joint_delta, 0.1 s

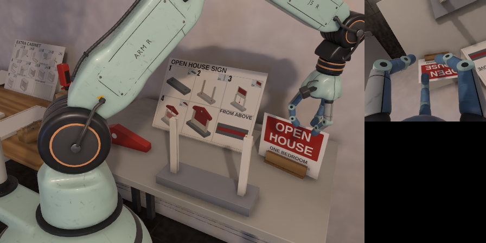R joints 43 33 78 10 68 -86, 420 -360 233, 0 10 -99, 77 63 7, 42, tips 0 -29 146, 25 15 146, -25 14 146. Torso joints 285. Base. Camera -337 -396 595, 78 43 -46, 48 -87 0

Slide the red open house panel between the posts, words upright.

R449531446477502538493t500504500i498499500m503499500
